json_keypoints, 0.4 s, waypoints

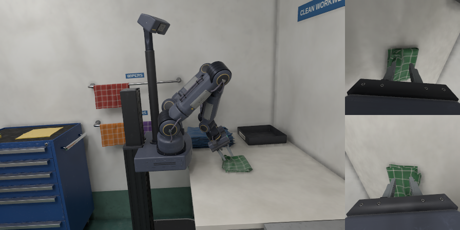R 370 -107 893, 50 4 -87, -87 9 -49, 36. L 381 40 894, 49 -10 -87, 87 -1 49, 36. Base. Camera 119 -1312 1420, -3 97 -22, 100 2 -7
{"right": {"points": [310.9, -111.8, 997.4, 394.8, -109.2, 907.1, 346.0, -104.3, 879.4]}, "left": {"points": [322.0, 52.1, 997.4, 405.1, 39.7, 907.3, 356.5, 40.1, 879.7]}, "base": [0.0, 0.0, 0.000]}

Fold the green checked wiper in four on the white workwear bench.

{"right": {"points": [430.6, -110.4, 1000.4, 472.5, -102.6, 884.4, 413.4, -101.4, 878.3]}, "left": {"points": [435.2, 48.1, 1001.3, 476.4, 37.5, 885.3, 417.8, 37.4, 879.4]}, "base": [-0.2, 0.1, 0.000]}
